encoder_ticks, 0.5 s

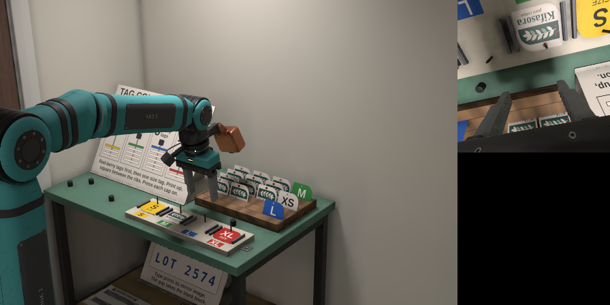R joints -17 -5 110 -1 67 7, 606 164 63, 14 3 -99, -18 98 0, 67. Camera -355 -1072 786, 60 71 -37, 76 -65 -2
1854,1992,3300,2038,2805,2128,67

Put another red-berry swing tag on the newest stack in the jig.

1888,1938,3403,1981,2341,2140,67
